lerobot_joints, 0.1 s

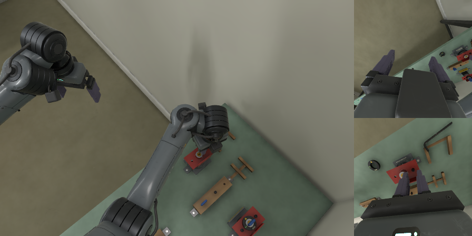R joints 20 8 16 69 63 -91 65, 468 -464 106, 0 0 -100, 57 -82 0, 22. L joints 33 -16 -38 78 23 -115 19, 504 -73 294, 0 0 -100, 0 -100 0, 94. Torso joints 602. Base. Camera 175 -411 910, 43 7 -90, 16 -99 0
{"right_j1.pos": 20.3, "right_j2.pos": 7.6, "right_j3.pos": 15.9, "right_j4.pos": 69.1, "right_j5.pos": 62.6, "right_j6.pos": -91.4, "right_j7.pos": 65.4, "right_grip.pos": 24, "left_j1.pos": 33.2, "left_j2.pos": -15.8, "left_j3.pos": -38.2, "left_j4.pos": 77.6, "left_j5.pos": 22.6, "left_j6.pos": -114.6, "left_j7.pos": 19.2, "left_grip.pos": 100, "t1.pos": 601.5, "forward.pos": 0.0, "left.pos": 0.0, "turn_left.pos": 0.0}

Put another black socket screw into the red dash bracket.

{"right_j1.pos": 16.7, "right_j2.pos": 8.2, "right_j3.pos": 16.4, "right_j4.pos": 74.0, "right_j5.pos": 50.5, "right_j6.pos": -93.5, "right_j7.pos": 50.0, "right_grip.pos": 24, "left_j1.pos": 33.2, "left_j2.pos": -15.8, "left_j3.pos": -38.2, "left_j4.pos": 77.5, "left_j5.pos": 22.6, "left_j6.pos": -114.6, "left_j7.pos": 19.2, "left_grip.pos": 100, "t1.pos": 601.5, "forward.pos": 0.3, "left.pos": 0.0, "turn_left.pos": 0.0}
